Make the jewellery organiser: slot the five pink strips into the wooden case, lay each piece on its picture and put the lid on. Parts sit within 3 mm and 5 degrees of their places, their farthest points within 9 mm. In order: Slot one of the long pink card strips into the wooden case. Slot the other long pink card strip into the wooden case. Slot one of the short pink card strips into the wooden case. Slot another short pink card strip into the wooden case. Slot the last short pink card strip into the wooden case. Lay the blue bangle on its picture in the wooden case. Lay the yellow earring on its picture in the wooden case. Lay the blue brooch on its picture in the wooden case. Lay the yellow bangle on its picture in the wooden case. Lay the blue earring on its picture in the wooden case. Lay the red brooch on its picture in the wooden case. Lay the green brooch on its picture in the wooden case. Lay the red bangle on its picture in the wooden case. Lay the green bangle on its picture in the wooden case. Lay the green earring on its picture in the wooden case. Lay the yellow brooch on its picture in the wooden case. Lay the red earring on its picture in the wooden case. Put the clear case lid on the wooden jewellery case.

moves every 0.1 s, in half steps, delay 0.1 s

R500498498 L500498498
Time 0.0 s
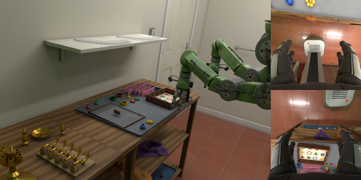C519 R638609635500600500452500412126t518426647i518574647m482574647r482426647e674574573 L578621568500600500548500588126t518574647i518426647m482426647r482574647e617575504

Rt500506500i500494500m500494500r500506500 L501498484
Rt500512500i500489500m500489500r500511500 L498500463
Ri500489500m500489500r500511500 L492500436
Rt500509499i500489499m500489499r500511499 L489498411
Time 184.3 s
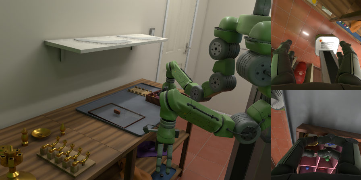C519 R574654649500600500411500546000t500500647i518511608m482511608r482488608e608609582 L543642462500600500505500600126t518574647i518426647m482426647r482574647e617600463

R502496498
R504490499
R504478499
R504464499
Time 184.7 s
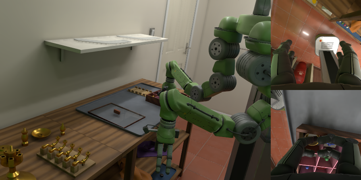C519 R574653649500600500411500546000t500500647i518511608m482511608r482488608e608609582 L543642462500600500505500600126t518574647i518426647m482426647r482574647e617600463

R502454498
R502450498
R500460498
R500478498
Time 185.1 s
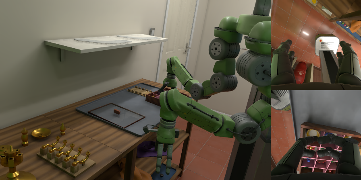C519 R574645649500600501411500546000t500500647i518511608m482511608r482488608e608605583 L543642462500600500505500600126t518574647i518426647m482426647r482574647e617600463

hold
hold
R502500500
Rt501496501i500500504m500501504r500500504
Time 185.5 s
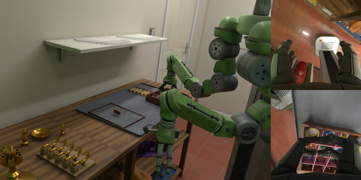C519 R574642648500600500411500546000t500500647i518511608m482511608r482488608e607603583 L543642462500600500505500600126t518574647i518426647m482426647r482574647e617600463

Rt505478506i500509521m500509521r500491521
Rt509456507i500533537m500533537r500467537
Rt513442502i500550534m500550534r500450534
Rt512450495i500553518m500553518r500447518
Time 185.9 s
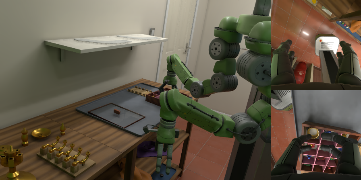C519 R574642649500600500411500546042t506470654i518528637m482528637r482471638e607603583 L543642462500600500505500600126t518574647i518426647m482426647r482574647e617600463

Rt507466492
Rt506483494i500517498m500517498r500483498
Ri500506499m500506499
hold
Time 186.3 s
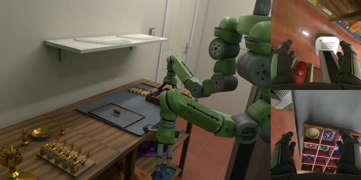C519 R574642649500600500411500546126t517427647i518572647m482572647r482427647e607603583 L543642462500600500505500600126t518574647i518426647m482426647r482574647e617600463

R497498495500498500500t501506500i500494500m500494500r500505500
R488498490500494500500t500512500i500488500m500488500r500511500
R477500482500488500500t500513500i500489500m500488500r500512500
R465500476500482500500t500510500i500489500m500489500r500510500
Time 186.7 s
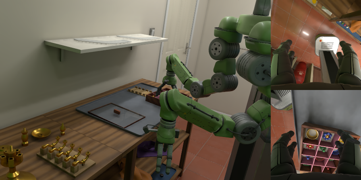C519 R572642647500600500410500543115t518434647i518565647m482565647r482434647e607603583 L543642462500600500505500600126t518574647i518426647m482426647r482574647e617600463

R456500470500478500500t500506500i500489500m500489500r500511500
R449500465500474500500t500505500i500489500m500489500r500511500
R445500463500472500500t500505500i500489500m500489500r500511500
R443500462500472502500t500506500i500489500m500489500r500511500
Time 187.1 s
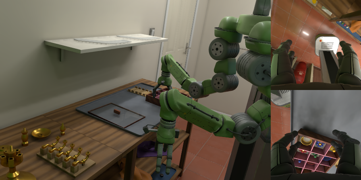C519 R562642641501600500404501528093t518444647i518553647m482552647r482447647e605603582 L543642462500600500505500600126t518574647i518426647m482426647r482574647e617600463

R443500462500472502500t500507500i500489500m500489500r500511500
R445500463500472502500t500508500i500489500m500489500r500511500
R445500463500472500500t500509500i500488500m500488500r500511500
R445500463500472500500t500509500i500488500m500488500r500512500
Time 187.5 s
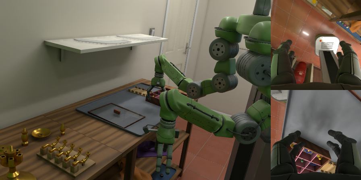C519 R551643634500600500400500508072t518452647i518540647m482540647r482460647e601603580 L543642462500600500505500600126t518574647i518426647m482426647r482574647e617600463

R443500462500472502500t500509500i500488500m500488500r500512500
R445500464500472502500t500509500i500488500m500489500r500513500
R445500464500472502500t500512500i500494500m500494500r500506500
R445500463500472500500t500512500i500495500m500495500r500505500
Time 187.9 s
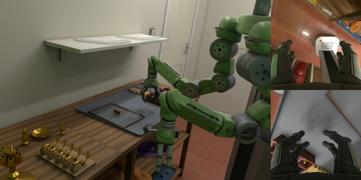C519 R539643627500600501401500488047t518463647i518526647m482526647r482473647e597603580 L543642462500600500505500600126t518574647i518426647m482426647r482574647e617600463

R445500463500472500500t500512500
R445498464500472502500t500506499i500488497m500488497r500513497
R445500463500474502500t500502500i500499500m500499500r500501500
R443500462500474502500t500501500i500501500r500499500
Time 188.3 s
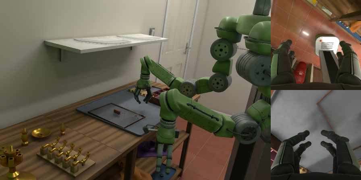C519 R527644619500600500405501468028t518476646i518519646m482519646r482481646e591602580 L543642462500600500505500600126t518574647i518426647m482426647r482574647e617600463

R445500463500472500500m500505501
R445498464500472500500
R445500463500472502500t500501500
R443500462500472502500
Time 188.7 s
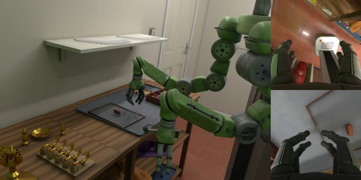C519 R515644612501600501413501451030t518476647i518523647m482523647r482477647e583600579 L543642462500600500505500600126t518574647i518426647m482426647r482574647e617600463

R445500463500472502500
R445500464500472502500
R445500464500472502500
R445498464500472500500
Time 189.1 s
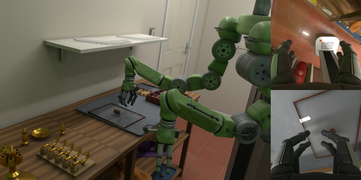C519 R503644604500600501425501434030t518477647i518523647m482523647r482477647e575598578 L543642462500600500505500600126t518574647i518426647m482426647r482574647e617600463

R451498465500476500500
R458498471500478502500
R467500476500482502500
R476498484500488502500
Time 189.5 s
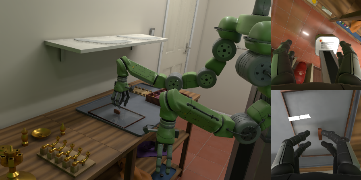C519 R493645598501600500437501422030t518477647i518523647m482523647r482477647e567595577 L543642462500600500505500600126t518574647i518426647m482426647r482574647e617600463

R488498490500494502500
hold
hold
R502498500500500500500
hold
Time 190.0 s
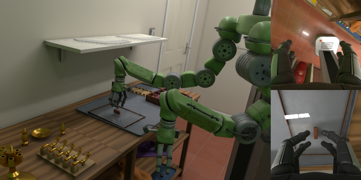C519 R491645596500600500440500420030t518477647i518523647m482523647r482477647e565593576 L543642462500600500505500600126t518574647i518426647m482426647r482574647e617600463

hold
R502520498
R502538498
R504544499
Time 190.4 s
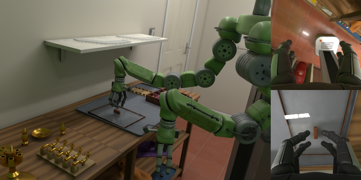C519 R491646596500600500440500420030t518477647i518523647m482523647r482477647e564594576 L543642462500600500505500600126t518574647i518426647m482426647r482574647e617600463

R502536500t500503500i500497500m500497500r500503500
R502524500t500505500i500495500m500495500r500505500
R502512500t500505500m500495500r500505500
Rt500505500i500495500m500495500r500505500
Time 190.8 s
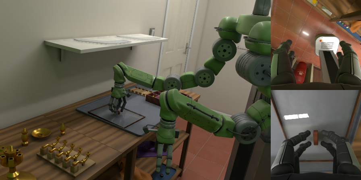C519 R491654596500600500440500420025t518479647i518521647m482521647r482479647e565596576 L543642462500600500505500600126t518574647i518426647m482426647r482574647e617600463

R502502498t500505500i500495500m500495500r500505500
Rt500505500i500495500m500495500r500505500
Rt500505500i500495500m500495500r500505500
Rt500501500i500495500m500495500r500505500
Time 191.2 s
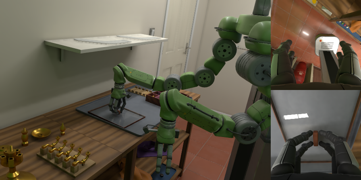C519 R491655596500600500440500420014t518485647i518515647m482515647r482485647e565597576 L543642462500600500505500600126t518574647i518426647m482426647r482574647e617600463

Rt500501500i500499500m500499500r500501500
R502494498t500511495i500484493m500485493r500515493
R502476500t500522489i500471484m500471484r500529484
R504454503500498500500t500528484i500462475m500462475r500538475
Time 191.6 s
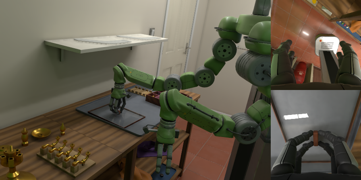C519 R491654596500600500440500420009t518487647i518513647m482513646r482487647e565597576 L543642462500600500505500600126t518574647i518426647m482426647r482574647e617600463

R516430513500492500500m500463476
R536422528500484500500
R557444548500474500500m500464477r500536477
R574474565500466500500
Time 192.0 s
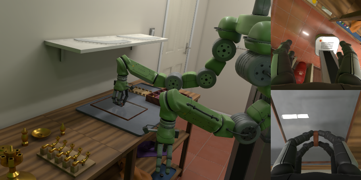C519 R495641600499600500447500415007t518489646i518512646m482512646r482488646e567594577 L543642462500600500505500600126t518574647i518426647m482426647r482574647e617600463

R583496573500460498500
R583498575500460498500
R583498575500460498500
R585498575500460498500
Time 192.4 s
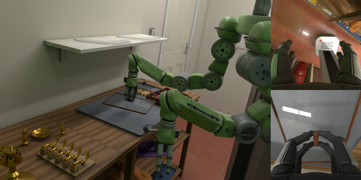C519 R511640615500600500471500404007t518489646i518512646m482512646r482488646e577595581 L543642462500600500505500600126t518574647i518426647m482426647r482574647e617600463

R585498573500458498500
R585498573500458498500
R583498573500460500500
R583498575500460500500
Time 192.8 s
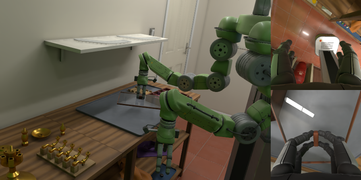C519 R528640630500600500500500400007t518489646i518512646m482512646r482488646e587595584 L543642462500600500505500600126t518574647i518426647m482426647r482574647e617600463

R583498573502460498500
R583498573502460498500
R583498573500460500500
R583496573500460500500
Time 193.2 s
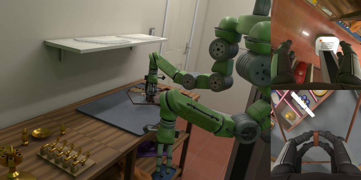C519 R544640646499600500528500404007t518489646i518512646m482512646r482489646e594593588 L543642462500600500505500600126t518574647i518426647m482426647r482574647e617600463

R581496572502460500500
R583496573502460498500
R583496571502460498500
R582496570502460500500
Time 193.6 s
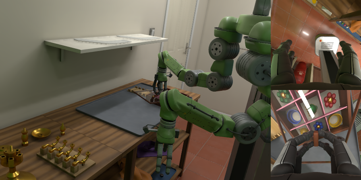C519 R561640661500600500554500416007t518489646i518512646m482512646r482489646e599591594 L543642462500600500505500600126t518574647i518426647m482426647r482574647e617600463

R578496568502462500500
R573496563500464500500
R557496548500472498500
R539496531502482498500
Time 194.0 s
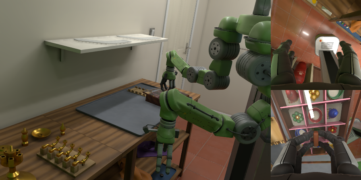C519 R576640675499600499574500433007t518489646i518512646m482512646r482489646e603587602 L543642462500600500505500600126t518574647i518426647m482426647r482574647e617600463

R520496513
R508494503502498500500
hold
R501496496
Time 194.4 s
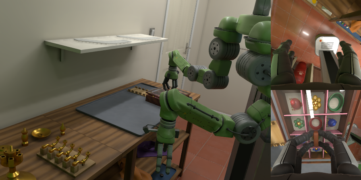C519 R580640678500600500577500437007t518489646i518512646m482512646r482489646e604586605 L543642462500600500505500600126t518574647i518426647m482426647r482574647e617600463

hold
R500498498
R500502498500498498500
R499506496
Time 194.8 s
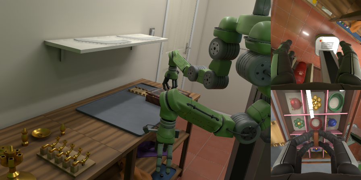C519 R580641678500600500577500437007t518489646i518512646m482512646r482489646e604586605 L543642462500600500505500600126t518574647i518426647m482426647r482574647e617600463

R499506496
R500504498
R502506498
R502508498
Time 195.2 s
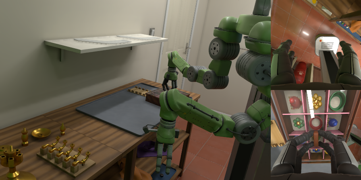C519 R579642678501600500578500437007t518489646i518512646m482512646r482489646e604587605 L543642462500600500505500600126t518574647i518426647m482426647r482574647e617600463

R502508498
R502506498
R502504498
R503504496
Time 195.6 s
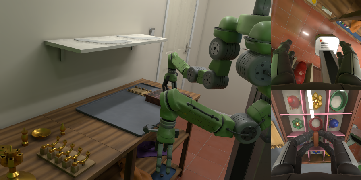C519 R580645678501600500578500437007t518489646i518512646m482512646r482489646e604588605 L543642462500600500505500600126t518574647i518426647m482426647r482574647e617600463

Re498490502
hold
hold
hold
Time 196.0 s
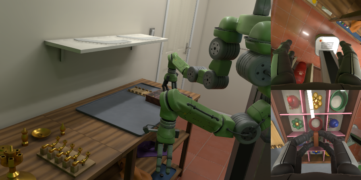C519 R580645678501600500578500437007t518489646i518512646m482512646r482488646e604587605 L543642462500600500505500600126t518574647i518426647m482426647r482574647e617600463

Rt500513494i500479490m500480491r500520491
R500500498t500499500i500499500m500499500r500501500
R500498498i500501500m500501500r500499500
R500496498t500499500i500501500m500501500r500499500
R502490498t500499500i500501500m500501500r500499500
R503480496t500501499i500499499m500499499r500501499
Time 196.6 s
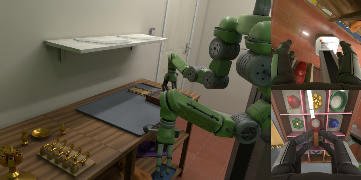C519 R580645678501600500578500437012t518486646i518515647m482514647r482486647e604587605 L543642462500600500505500600126t518574647i518426647m482426647r482574647e617600463

R504460488t500495499i500505499m500505499r500495499
R508446475t500488500i500512500m500512500r500487500
R518438454t500481500i500518500m500518500r500481500
R525438435t500481501i500519501m500519501r500480501
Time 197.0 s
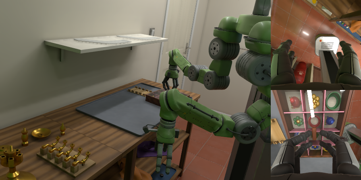C519 R580636675501600501578500437026t518479646i518521646m482521646r482479646e605585603 L543642462500600500505500600126t518574647i518426647m482426647r482574647e617600463

R526442429t500482500i500519500m500519500r500482500e519490446
R523448435r500487500e516496454
R518460450m500508500e512500467
R512474465e507500481
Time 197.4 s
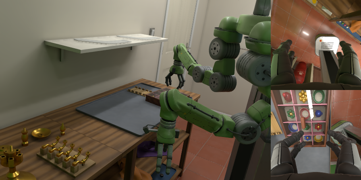C519 R585625662500600501578501437066t518458646i518541647m482541646r482459647e608583592 L543642462500600500505500600126t518574647i518426647m482426647r482574647e617600463

R507488483r500499500e501500492
hold
hold
hold
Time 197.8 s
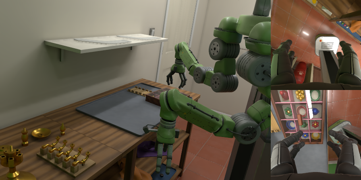C519 R586623659501600501578500437069t518457646i518543646m482542647r482457646e609583589 L543642462500600500505500600126t518574647i518426647m482426647r482574647e617600463

hold
R503498496
hold
hold
hold
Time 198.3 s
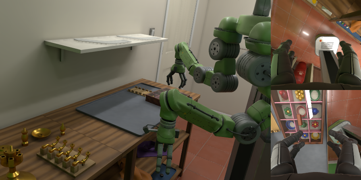C519 R586623659501600500578500437069t518457646i518543646m482542647r482457646e609583589 L543642462500600500505500600126t518574647i518426647m482426647r482574647e617600463

hold
hold
hold
hold
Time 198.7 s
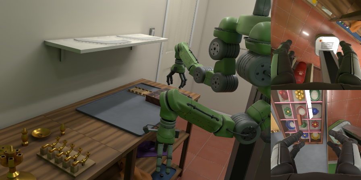C519 R586623659501600500578500437069t518457646i518543646m482542647r482457646e609583589 L543642462500600500505500600126t518574647i518426647m482426647r482574647e617600463

hold
hold
hold
hold
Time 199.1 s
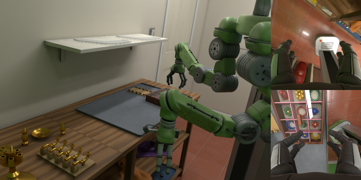C519 R586623659501600500578500437069t518457646i518543646m482542647r482457646e609583589 L543642462500600500505500600126t518574647i518426647m482426647r482574647e617600463

done
